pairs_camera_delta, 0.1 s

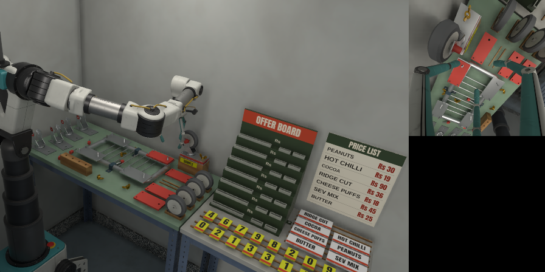R -147 26 1657, -13 88 45, -49 34 -80, 94, tips 0 -54 200, 46 26 199, -47 27 199. Base. Camera 981, 13 -88 -45

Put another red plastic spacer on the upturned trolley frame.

position x=+34 y=+22 z=-30 rotation rx=-0.2 ry=+0.0 rz=+0.0 grip=+1 thumb thumb_x=+0 thumb_y=+0 thumb_z=+0 index index_x=+0 index_y=+0 index_z=+0 middle middle_x=-1 middle_y=+0 middle_z=+0
